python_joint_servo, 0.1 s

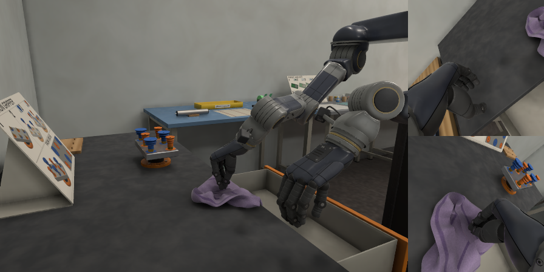R joints -14 62 -33 34 -8 -87 84, 668 -74 888, -1 1 -100, 62 -78 -1, 0, tips 14 47 123, 23 50 125, 5 47 125, -12 46 122, -28 48 109. L joints 38 64 -70 73 47 -64 19, 646 207 942, 0 0 -100, -99 17 0, 41, tips 15 -19 125, 21 -75 126, 3 -75 126, -12 -75 122, -27 -77 109. Torso joints 610. Base. Camera 1007 571 1213, -39 -89 -25, -92 40 0
right.servo_j([-0.237, 1.077, -0.570, 0.596, -0.138, -1.513, 1.458])
right.gripper.move(0.000)
right.move_thumb(0.014, 0.047, 0.123)
right.move_index(0.023, 0.050, 0.125)
right.move_middle(0.005, 0.047, 0.125)
right.move_ring(-0.012, 0.046, 0.122)
right.move_little(-0.028, 0.048, 0.109)
left.servo_j([0.662, 1.116, -1.220, 1.267, 0.815, -1.119, 0.340])
left.gripper.move(0.041)
left.move_thumb(0.015, -0.019, 0.125)
left.move_index(0.021, -0.075, 0.126)
left.move_middle(0.003, -0.075, 0.126)
left.move_ring(-0.012, -0.075, 0.122)
left.move_little(-0.027, -0.077, 0.109)
torso.move(0.610)
base.move(0.000, 0.000, 0.000)

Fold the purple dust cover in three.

right.servo_j([-0.229, 1.093, -0.564, 0.642, -0.137, -1.566, 1.433])
right.move_thumb(0.017, 0.066, 0.115)
right.move_index(0.020, 0.037, 0.120)
right.move_middle(0.005, 0.041, 0.122)
left.servo_j([0.663, 1.115, -1.220, 1.268, 0.815, -1.119, 0.341])
left.move_thumb(0.015, -0.019, 0.124)
left.move_little(-0.027, -0.076, 0.109)
